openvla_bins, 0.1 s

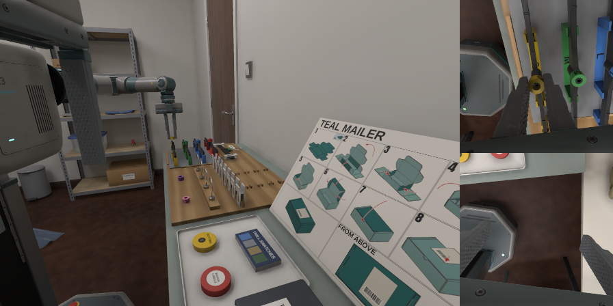R -164 22 203, 2 96 29, 6 29 -96, 128. L -293 -82 1104, 8 99 13, 95 -11 28, 21. Base. Camera 352, -3 -96 -29

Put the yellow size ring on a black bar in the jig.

128 128 128 128 128 128 255 129 132 127 128 128 128 0 128 128 128
